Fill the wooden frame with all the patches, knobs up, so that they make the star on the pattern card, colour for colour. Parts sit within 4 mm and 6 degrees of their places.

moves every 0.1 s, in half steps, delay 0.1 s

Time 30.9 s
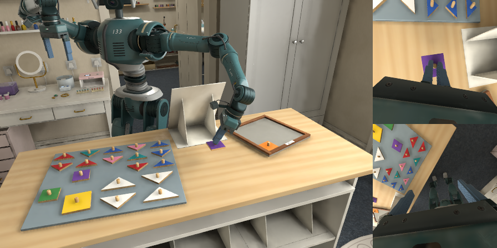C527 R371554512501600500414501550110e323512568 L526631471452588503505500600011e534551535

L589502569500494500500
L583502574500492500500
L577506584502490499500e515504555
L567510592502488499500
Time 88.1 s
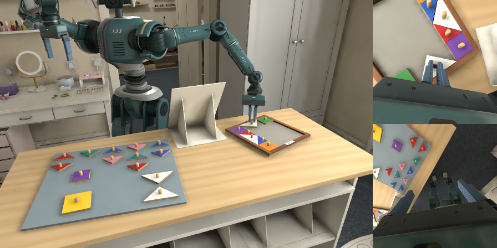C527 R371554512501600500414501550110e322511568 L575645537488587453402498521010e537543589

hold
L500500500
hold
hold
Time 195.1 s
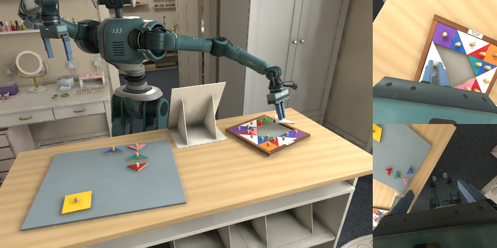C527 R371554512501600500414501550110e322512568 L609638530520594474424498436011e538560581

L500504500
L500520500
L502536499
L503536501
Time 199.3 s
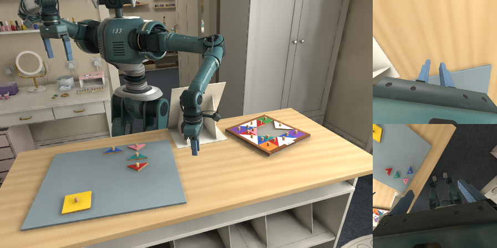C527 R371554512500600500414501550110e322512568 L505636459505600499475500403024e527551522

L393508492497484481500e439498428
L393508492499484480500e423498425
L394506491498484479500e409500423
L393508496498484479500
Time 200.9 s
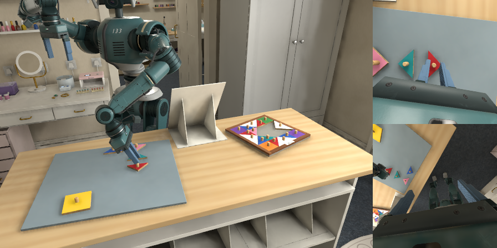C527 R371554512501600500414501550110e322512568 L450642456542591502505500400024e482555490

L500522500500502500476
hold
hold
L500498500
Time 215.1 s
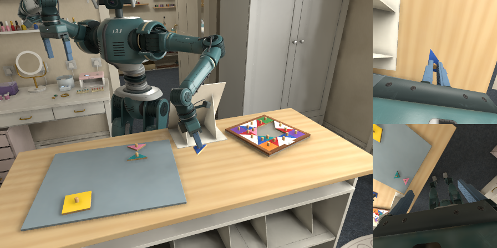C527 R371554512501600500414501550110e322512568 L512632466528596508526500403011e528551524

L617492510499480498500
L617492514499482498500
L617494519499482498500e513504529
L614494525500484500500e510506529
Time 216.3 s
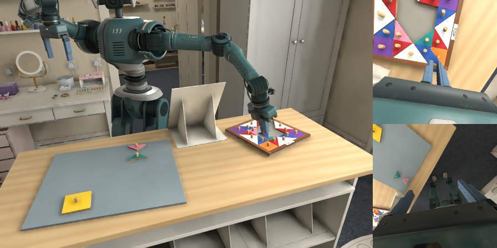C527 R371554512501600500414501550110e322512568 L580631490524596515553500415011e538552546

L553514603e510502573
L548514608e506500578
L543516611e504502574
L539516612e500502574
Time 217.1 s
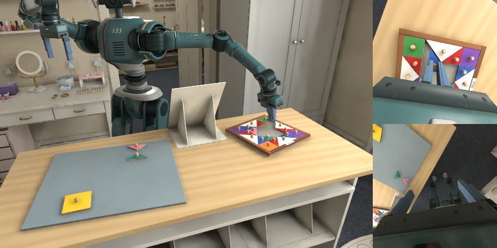C527 R371554512501600500414501550110e322512568 L599638533524596515553500415011e540553576

Le500500504
hold
hold
hold
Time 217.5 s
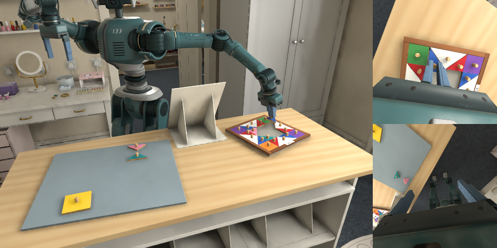C527 R371554512501600500414501550110e322512568 L600638538524596515553500415011e539553578

hold
L498518501
L498534501
L501536502
L500528500
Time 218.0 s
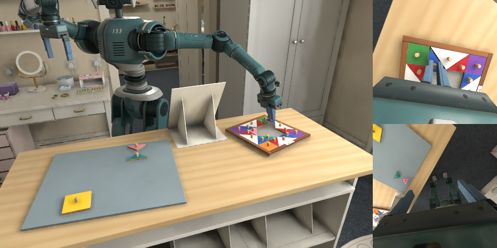C527 R371554512501600500414501550110e322512568 L600642538524596515553500415011e539555577

L502518504
L504510507
L504504507
L502504504501500502513
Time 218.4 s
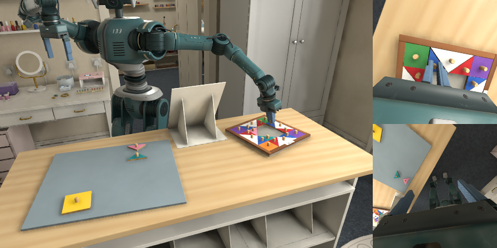C527 R371554512501600500414501550110e322512568 L600646538524596515553500415011e539557576

hold
hold
hold
hold
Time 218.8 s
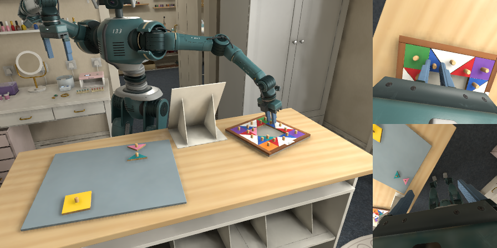C527 R371554512501600500414501550110e322512568 L600647539523596515553501415024e539558576

hold
L500478500
L497460495e498476514
L485462474497504504500e501484506
L470478446495508507500
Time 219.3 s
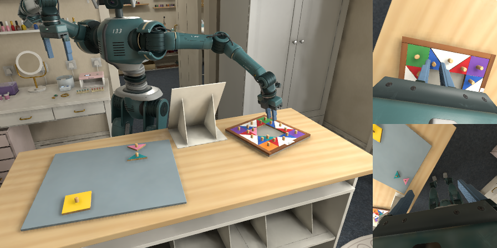C527 R371554512501600500414501550110e322512568 L600642539523596515553501415024e539555577

L455484420495512512500
L444482403494516514500
L438480397493518517500e501502463
L439480399493516517500e502508456
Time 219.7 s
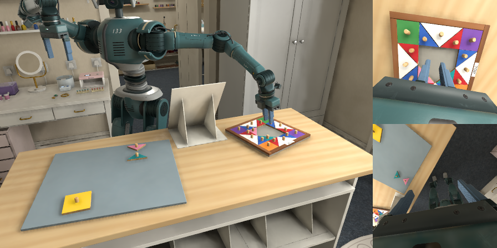C527 R371554512501600500414501550110e322512568 L590637521516598509544501410024e540553573

L437480395493516517500e500506451
L437482399493518517500e500506446
L435482399493518517500e496502444
L437484402495516516500e494506436
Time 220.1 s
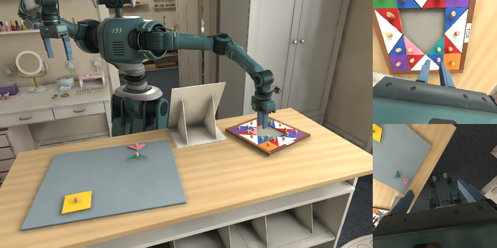C527 R371554512501600500414501550110e322511568 L577633500505600502532501405024e540554563

L431482400495516516500e490506433
L429486404497516515500e487504430
L423492411497516513500
L419498416497516513500
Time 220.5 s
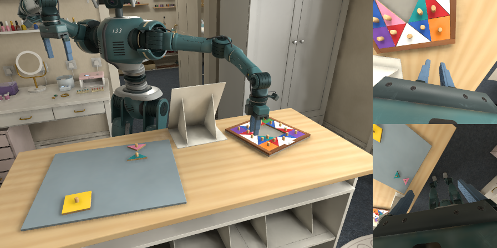C527 R371554512501600500414501550110e322512568 L562629480493600499521501402024e538555549

L413504426497514511500
L403510433497512508500
L395516448498510505500
L390518460500510504500
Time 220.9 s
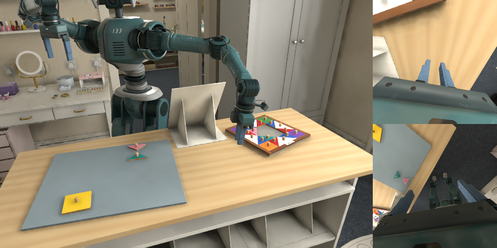C527 R371554512501600500414501550110e322512568 L544631465487599499511500401024e535553536

L390518473499508503500
L389518480500508500500
L385518487499508498500
L384516492499506498500
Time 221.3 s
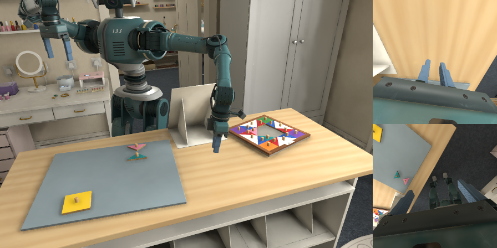C527 R371554512500600500414501550110e322512568 L520634459487599500505501400024e532552530

L386512500498506496500
L386510505500508496500
L386510511502508495500
L385510516501506493500
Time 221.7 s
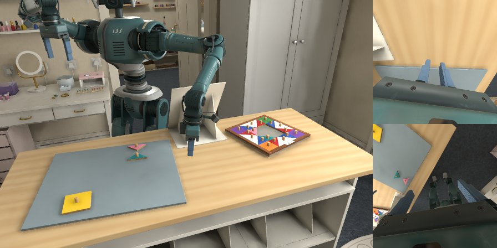C527 R371554512500600500414501550110e322512568 L497637459490600500500500400024e528551524

L385510521499506494500
L387508524498506492500
L391508529500506491500
L391508533500506491500
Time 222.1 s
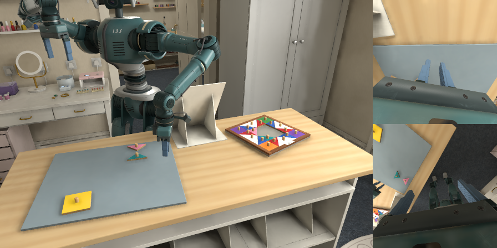C527 R371554512500600500414501550110e322512568 L473639464496600500495500400024e522550515

L393508537500504491500e440496443
L394506538499504489500
L415504532500504491500
L439504526501504493500
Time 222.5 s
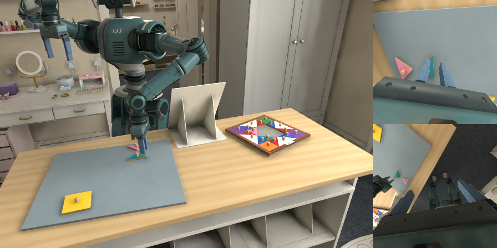C527 R371554512500600500414501550110e322512568 L454640470503600499493500400024e509550503

L469502514
hold
hold
hold
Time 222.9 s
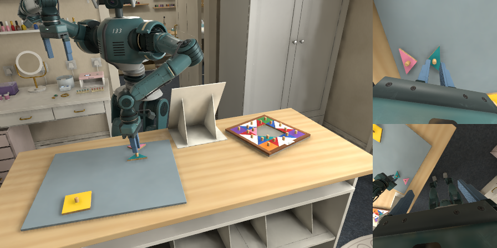C527 R371554512501600500414501550110e322512568 L445641474507600500491500400024e503550499

L501514502
L501526502
L503530501
L502522499500500500477
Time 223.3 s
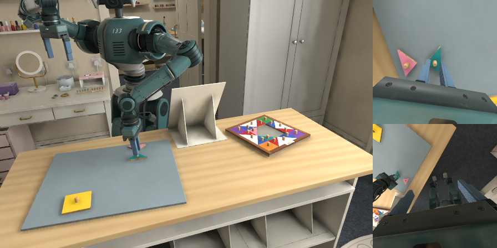C527 R371554512501600500414501550110e322512568 L446644474507600500491500400024e502551499

hold
hold
L499498498
L499494498
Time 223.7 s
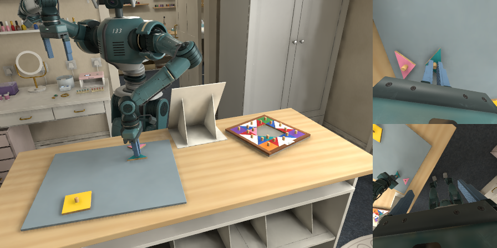C527 R371554512501600500414501550110e322512568 L446646474507600500491500400010e501552498

L500470500
L500450500
L500460500
hold
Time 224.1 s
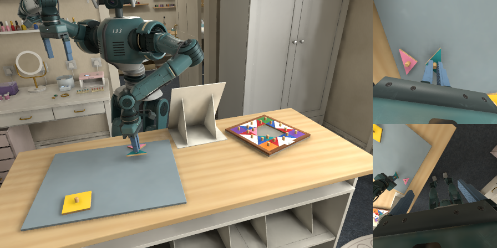C527 R371554512501600500414501550110e322512568 L446639474506600499491500400011e503551499

hold
hold
L529498490
L560496481
L587496473
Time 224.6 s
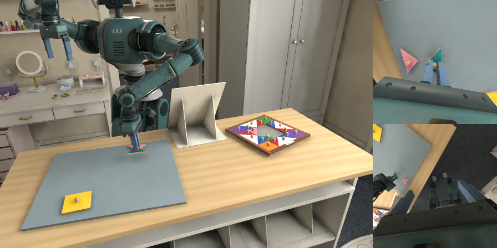C527 R371554512501600500414501550110e322512568 L447639473507600500490500400011e505550500

L601496469
L610496469
L612496470499500498500
L612494474
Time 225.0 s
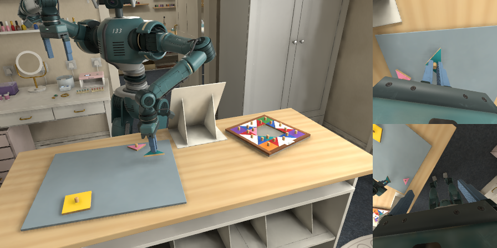C527 R371554512501600500414501550110e322512568 L467638467506600500491501400011e517550509

L611494475
L613496478499502498500
L613496480
L613494485
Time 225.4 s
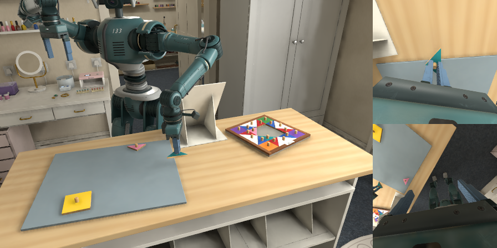C527 R371554512501600500414501550110e322512568 L491637462506600500490500400011e525551519

L615494488500502500500
L615494493
L614494498499504498500e515504530
L615496502499504498500e513506529
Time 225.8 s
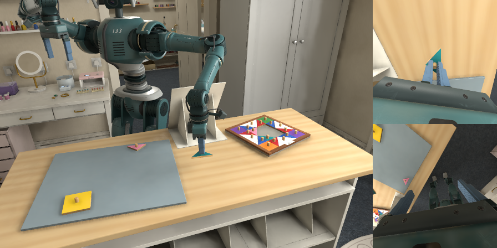C527 R371554512501600500414501550110e322512568 L514636460506600500489500401011e530550526

L615496506499504498500e510508524
L612494512499504498500
L613494519500504500500
L610494527500506500500
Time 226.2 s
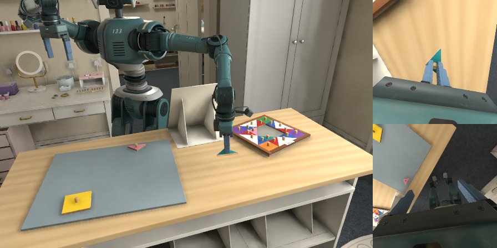C527 R371554512501600500414501550110e322512568 L538635461506600499486500401011e533552531

L609496534499506498500
L604496546499508498500
L601498556502508499500e510510529
L587502570500510500500e516510544
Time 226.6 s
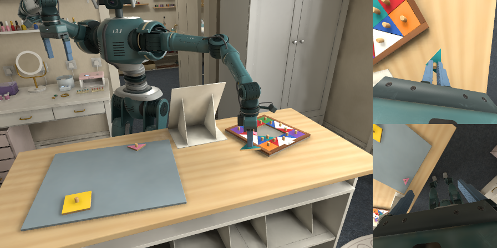C527 R371554512501600500414501550110e322512568 L560634468505600498482499402011e534552535

L575506581500512500500e518510558
L562508594500512500500e521508572
L551508600500512500500
L545508605500514500500
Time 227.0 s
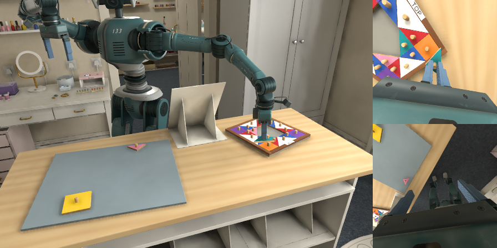C527 R371555512501600500414501550110e322512568 L576635484505600498474499403011e538554546

L538508606500514500500
L535508608500514500500e505502585
L535508608501514502500e500506579
L534508611501514502500e497504573
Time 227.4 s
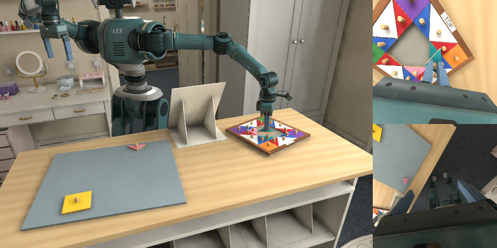C527 R371554512501600500414501550110e322512568 L585637506505600497464499407011e540554564

L530508604502512499500e495502565
L526506586502510499500
L518502562500508500500
L511500535
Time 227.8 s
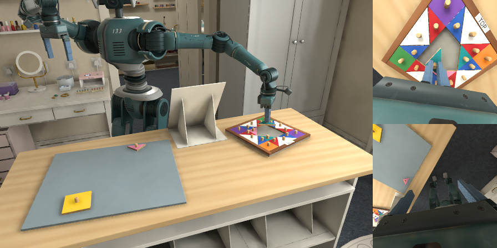C527 R371554512501600500414501550110e322512568 L591639527504600497456499410011e539555578

hold
hold
hold
hold
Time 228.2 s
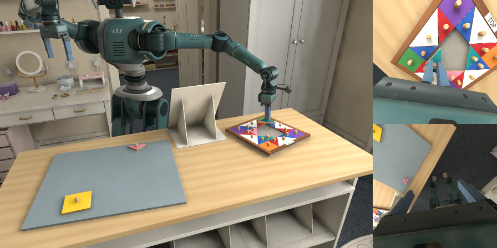C527 R371554512501600500414501550110e322512568 L593639532504600496454498411011e539555580

L500518500
L501536502500502500500
L502538499
L502526499
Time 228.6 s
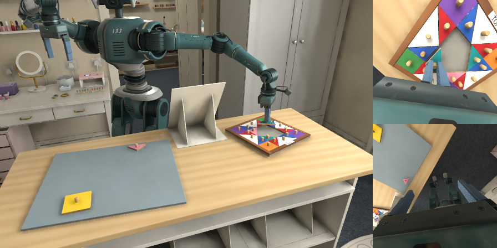C527 R371554512501600500414501550110e322512568 L592641532504600496454498411011e539557579

L500516504
L499510512
L500506509
L499504503500500500513
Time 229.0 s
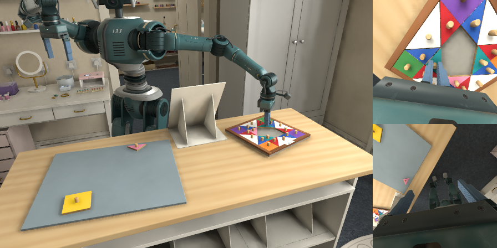C527 R371554512501600500414501550110e322512568 L593646533504600496454499411011e539559579

hold
hold
hold
hold
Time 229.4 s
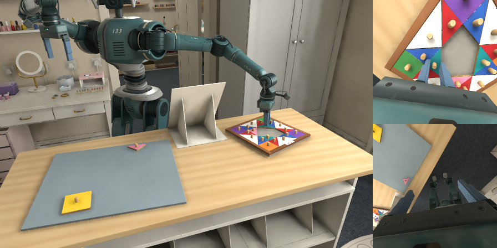C527 R371554512501600500414501550110e322512568 L593647533504600496454499411024e539559579

hold
L500478500
L497460495501500502500
L483462475503502505500
L463478449505504511500
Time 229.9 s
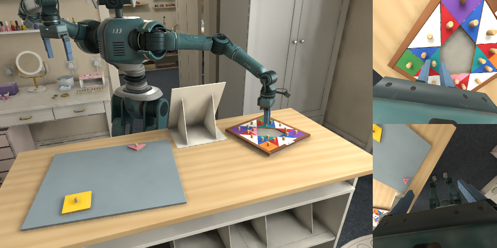C527 R371554512501600500414501550110e322512568 L593643533504600496454499411024e539556580

L447484426510506515500e508498446
L436484414512506519500e507504434
L430482408513506520500
L429482408513506520500
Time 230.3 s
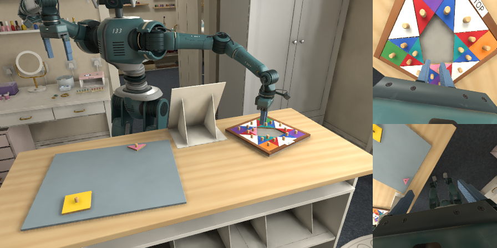C527 R371554512501600500414501550110e322512568 L584639521496600501451499413024e540555570

L427484409512508519500
L426486412511508517500
L424486413511508517500e482506417
L421486415510506515500
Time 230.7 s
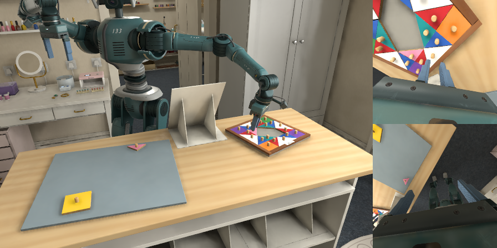C527 R371554512500600500414501550110e322512568 L567635500481597512446500416024e539554552

L416486415507506514500
L415488422507506510500
L410490425506506508500
L405492432504506507500
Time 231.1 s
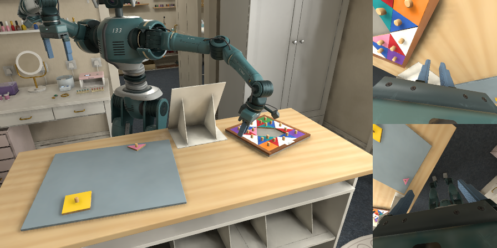C527 R371554512500600500414501550110e322511568 L550632483472594519442499419024e534554536

L401494438502504504500
L398496445500504500500
L392496452496504497500
L390496460493504495500
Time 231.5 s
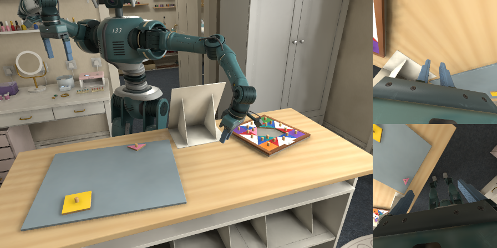C527 R371554512500600500414501550110e322511568 L530630470471593522439500421024e529551525

L390496469491502491500
L389498476490502489500
L386500484489502488500
L385500491486502487500
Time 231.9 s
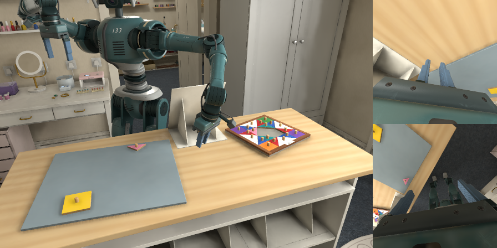C527 R371554512501600500414501550110e322511568 L507629463478596518437500422024e528550523

L385502503485502483500
L388502510484502481500
L390506518481502480500
L391508524481504480500
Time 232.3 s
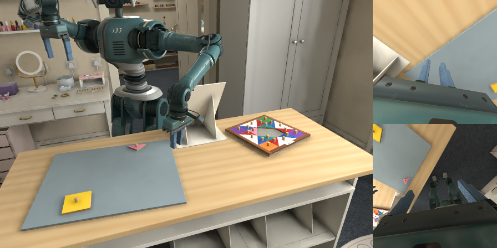C527 R371554512500600500414501550110e322511568 L486630463489599510436500423024e525549519

L397512535480504479500
L401514544479504477500
L407518556478506475500
L415522566478506475500
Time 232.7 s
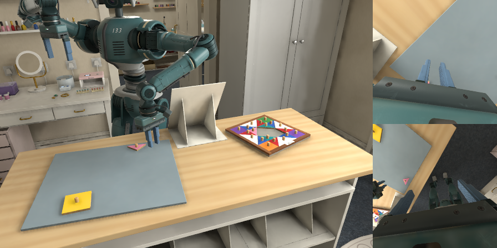C527 R371554512500600500414501550110e322511568 L462632470507600493433500425024e517548509

L425526574477506476500
L436528577477506478500e407528444
L454526568482506482500e418536459
L469520554486504487500e437538474
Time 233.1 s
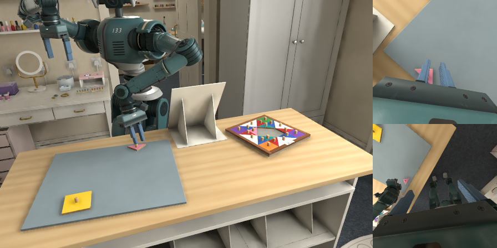C527 R371554512500600500414501550110e322512568 L448636482522595478430500428024e500551497

L486510530492502493500
hold
hold
hold
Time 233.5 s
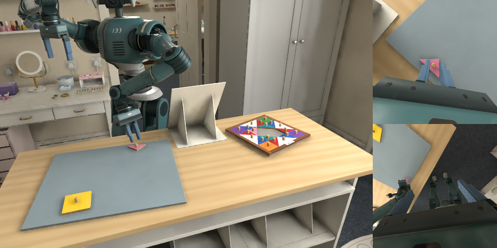C527 R371554512501600500414501550110e322512568 L442640491529590469428499430024e491556493

L502514499
L502526499
L500530500
L500524500502500499476e498518501
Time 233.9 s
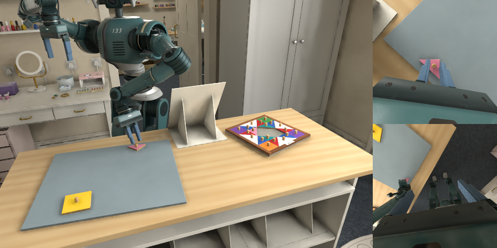C527 R371554512501600500414501550110e322512568 L442642491529591469428499430024e491557493

Le501512502
L500502500500500500500
L500496500
L500494500
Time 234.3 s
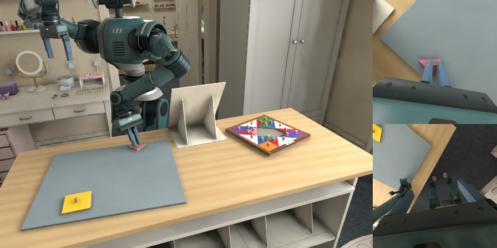C527 R371554512501600500414501550110e322512568 L442645491530591470428500430011e490559493

L500472500
L500450500
L500460500
L500484500
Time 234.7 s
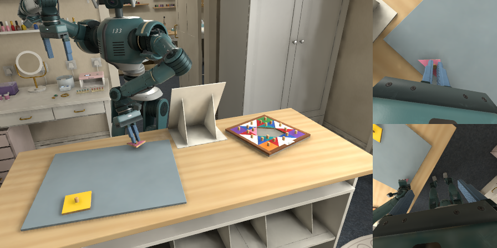C527 R371554512501600500414501550110e322512568 L442640491529591470428500430011e492557494

hold
hold
L503484476500490500500
L509466451500480500500
